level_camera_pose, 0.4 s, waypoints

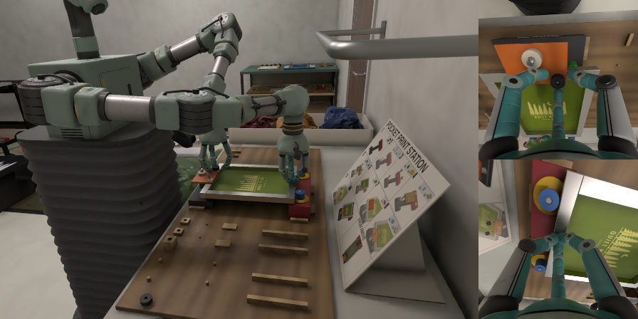R 140 423 829, 1 100 0, -87 1 50, 0, tips 0 -7 147, 6 2 147, -5 3 147. L -103 416 937, 0 100 0, -27 0 96, 36, tips 0 26 147, 22 -13 146, -23 -13 146. Base. Camera 521, -2 39 92, 100 6 0
R535606457501600500413501550000t500500500i500500500m500500500 L474604484500600500473500596036t500500500i500500500m500500500 B500500500

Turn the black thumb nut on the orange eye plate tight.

R531601454500600500410500544013t500516491i479489486m521488486 L475602484499600500472500596036
